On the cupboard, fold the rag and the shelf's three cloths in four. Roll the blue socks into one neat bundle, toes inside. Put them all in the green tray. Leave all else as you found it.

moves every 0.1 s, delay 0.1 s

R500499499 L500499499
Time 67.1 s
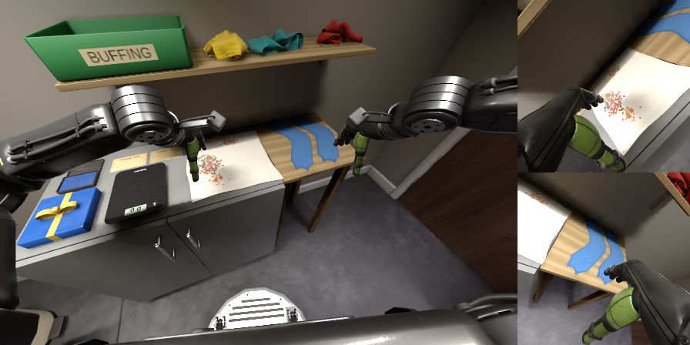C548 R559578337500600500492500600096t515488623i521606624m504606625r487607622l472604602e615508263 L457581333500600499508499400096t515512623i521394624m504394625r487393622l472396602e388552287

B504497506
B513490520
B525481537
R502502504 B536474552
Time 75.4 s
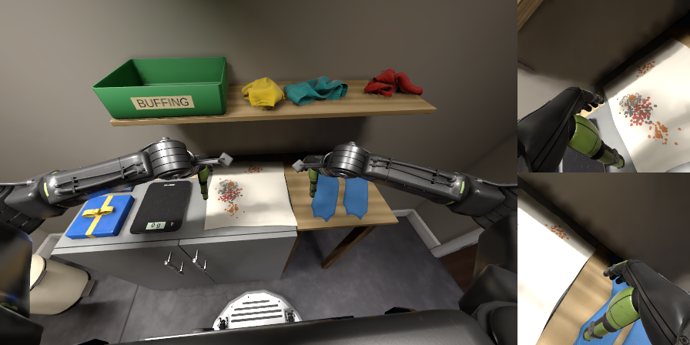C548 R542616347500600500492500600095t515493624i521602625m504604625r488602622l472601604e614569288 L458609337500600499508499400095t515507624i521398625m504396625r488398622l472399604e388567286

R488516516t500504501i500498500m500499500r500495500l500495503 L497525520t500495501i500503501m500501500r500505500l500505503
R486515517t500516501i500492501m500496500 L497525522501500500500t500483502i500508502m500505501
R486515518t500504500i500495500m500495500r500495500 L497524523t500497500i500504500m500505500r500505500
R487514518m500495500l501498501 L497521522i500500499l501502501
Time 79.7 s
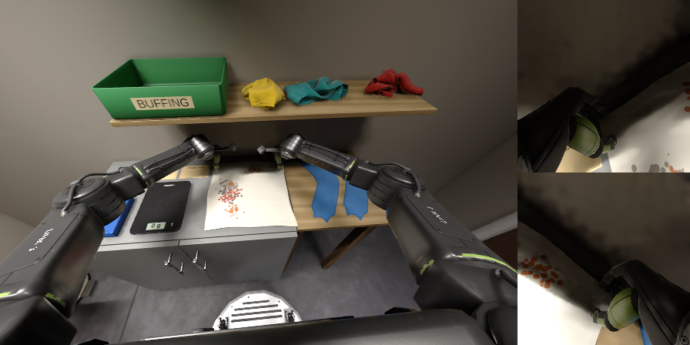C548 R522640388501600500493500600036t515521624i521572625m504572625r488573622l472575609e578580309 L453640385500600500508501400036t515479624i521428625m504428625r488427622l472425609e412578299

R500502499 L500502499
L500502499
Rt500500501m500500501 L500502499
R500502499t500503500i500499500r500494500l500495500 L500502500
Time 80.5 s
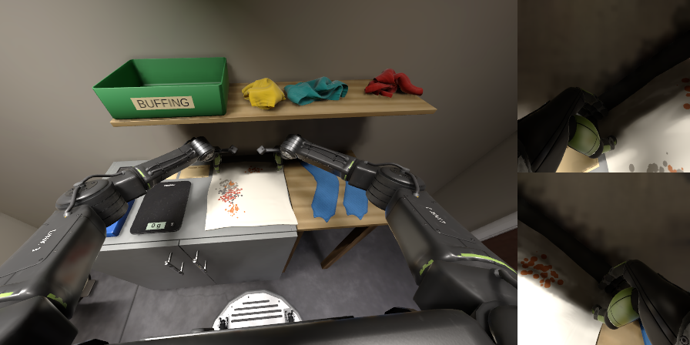C548 R522640389500600500493500600028t516527624i521569625m504571625r488567622l472569609e577581310 L453642386500600501508501400036t515479624i521428625m504428625r488427622l472425609e413579299

Rt500503500m500498500r500498500l500498500 Lt500491499i500503500m500501500r500505500l500505500
Rt500502500r500497500l500497500 L500502499t501483497i500507499m500503500
Lt502479494i500510498m500505499r500503500l500503500
R501503498t499500500m500499500r500498500l500498500 Lt502486496m500505499r500503500l500503500
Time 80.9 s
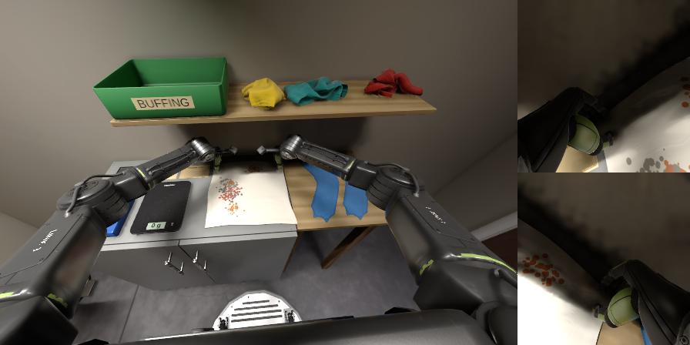C548 R522640389500600500493500600024t516529624i521568625m504568625r488564622l472566609e577581310 L453642386500600501508501400021t515467623i521432624m504430625r488432622l472430609e413579299

Rt499499500 Lt500498500i500503500m500503500r500504500l500504500
R501502498 L500501498t499505503i500499501l500504500
Lt499507503r500503500
Rt499498500 L499502499t499506502m500501501r500503500l500503500
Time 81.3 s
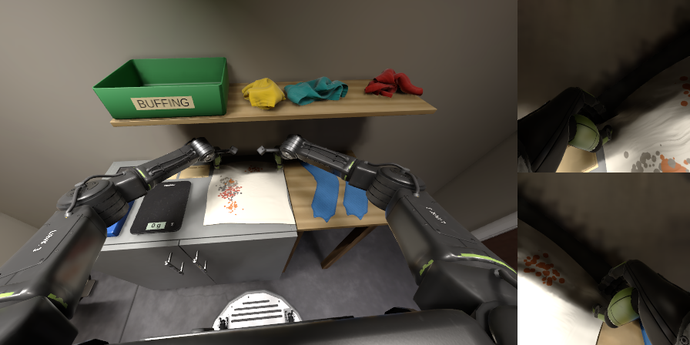C548 R522640389500600500493500600024t516529624i521567625m504568625r488563622l472565609e577581309 L453642386500600501508501400012t516462622i521437624m504434624r488436622l472434609e413580299

hold
Lt500504501i500498501
Rr500501500l500501500 Lt500505501m500499500r500499500l500499500
Rr500503500l500503500 Lt500507502i500497501m500498501r500495500l500495500
Rt499498501i500501500r500505500l501505500 Lt500508502i500496501m500497501r500494500l501493500
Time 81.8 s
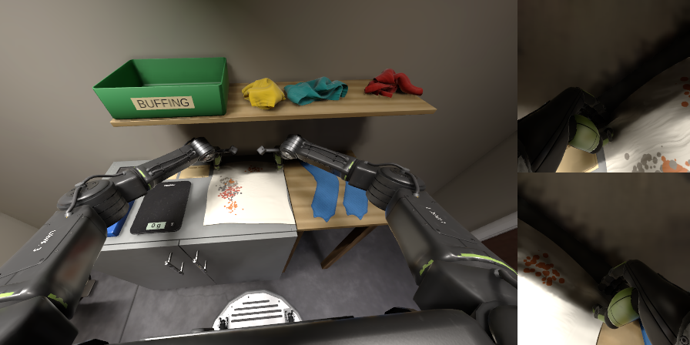C548 R522640389500600500493500600024t516528624i521567625m504568625r488563622l472565609e577581310 L453642386500600501508501400015t515466623i521436624m504435625r488438622l472437609e413580299

R500503498m500500501 Lt500508501m500497501r500495500
Rt499497501 L500503498t500508501i500496501m500497501
Rl500501500 Lt499508501m499497501
L500502498
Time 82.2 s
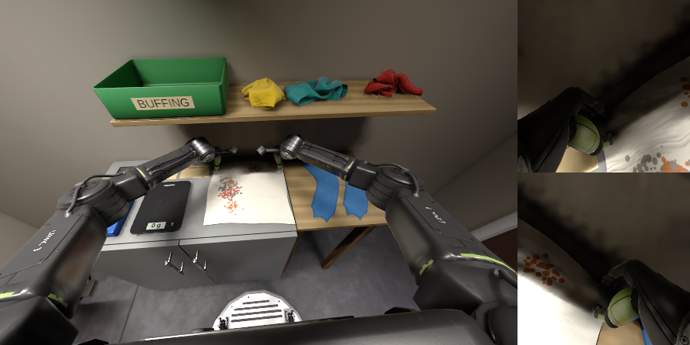C548 R522640389500600500493500600025t515528624i521568625m504568625r488568622l473570609e577581310 L453642386500600501508501400024t515472624i521433625m504433625r488432622l473430609e413579299

R501502498t500499500r500497500l500497500 Lt500502501i501499500m500499500r500504500l500505500
Rt500506499i500498500m500498500r500495500l500495500 Lt501494499i500504499m500502499r500507500l500507500
Rt501514497i500494499m500496499 Lt501487497i500507498m500504499
Rt501519494i500491497m500495498 Lt502482495i500509498m500505499
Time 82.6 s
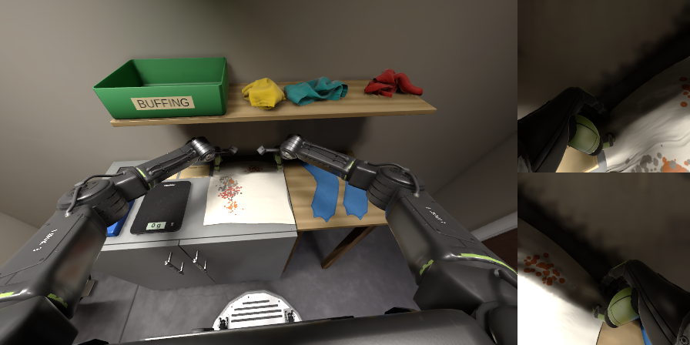C548 R522640389500600500493500600021t515530624i521567625m504566625r488564622l473566609e577581310 L453642386500600501508501400023t515471624i521434625m504433625r488437622l473435609e413579299

Rt502518494i500490497m500495498r500498500l500498500 Lt502484495i500508498m500505499
R500502499t501512495i500493498m500496499r500498500l500497500 Lt502484494i500509497m500505498r500501500l500501500
Rt501508497l500498500 L499501498t501490496i500507498m500504499r500502500l500502500
Rt500507498i500495499m500497500r500498500l500498500 Lt500494498i500506499m500502500r500502500l500502500
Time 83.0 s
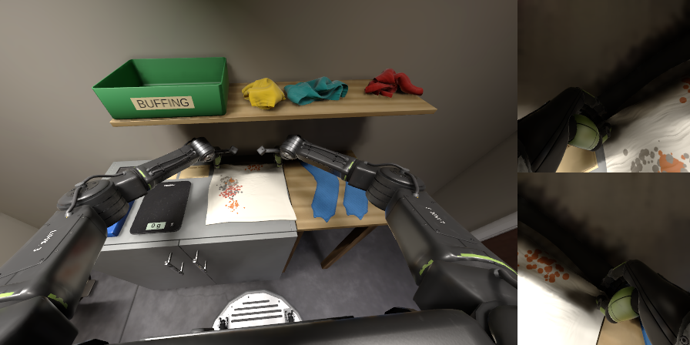C548 R522641389500600500493500600003t517543620i521561623m504562623r488562622l473563609e577581309 L453643386500600501508501400002t517457620i521440623m504440623r488439622l473437609e413580299

Rt500505498 L499502498t500497500i499505500r500502500l500502500
R500502498t500502500i500496500r500498500l500498500 Lt499500501i499503500m500500501r500502500l500502500
Rt500503499m500498500 Lt499500501r500503500l500503500
Rt500506498i499494499m500497500 Lt500501501m500501501
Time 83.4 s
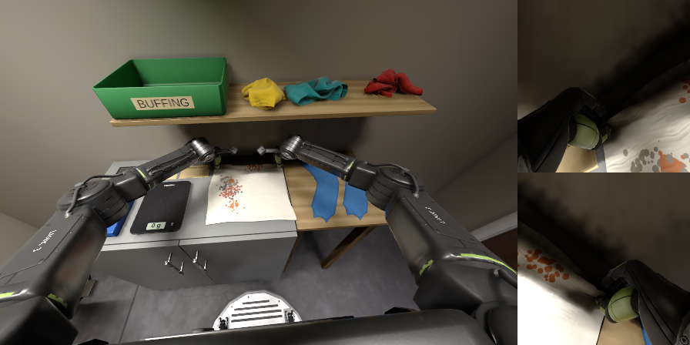C548 R522641389500600500493500600003t517542621i521560624m504561624r488559622l472561609e577581310 L453642386500600501508501400003t516458621i521441625m504440624r488442622l473440609e413580299

Rt500510496i499492498m500496499r500498500l500499500 Lt500499500i500504499r500502500l500502500
Rt501517492i499489496m500494498l500499500 Lt501493497i500507498m500503499
Rt502520490i500487495m500494498l500498500 Lt501488495i500510497m500504499r500501500l500501500
Rt502523489i500485495m500493498 Lt502479490i499515495m501506498
Lt503477488i499516494m501506497
Rt502524488i499484494r500499500l500499500 Lt503475487i499517493m500507497r500501500l500501500
Rt502524487i499483493m501492497r500498500l500498500 Lr500502500l500502500
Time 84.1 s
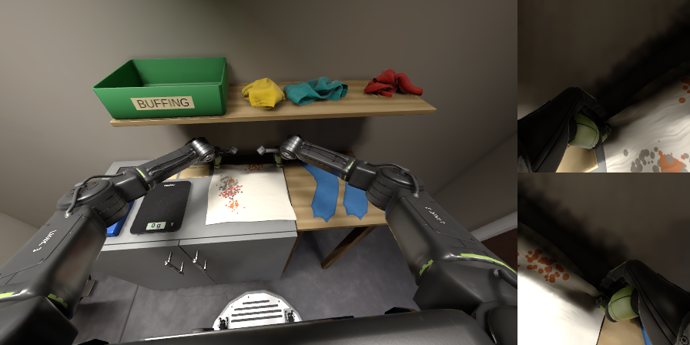C548 R522640389500600500493500600001t517543621i521560624m504558624r488557622l472559609e577581310 L453642386500600501508501400000t516457622i520442625m504443624r488445622l472443609e413580299

Rt502525487 Li500518493
Rr500498500 Lt504475487m501507497
Lr500501500l500501500
Ri499482493m500492497 Lm501507497
Lt503474486i498519492r500501500l500501500
Rl500499500 Lm500508497
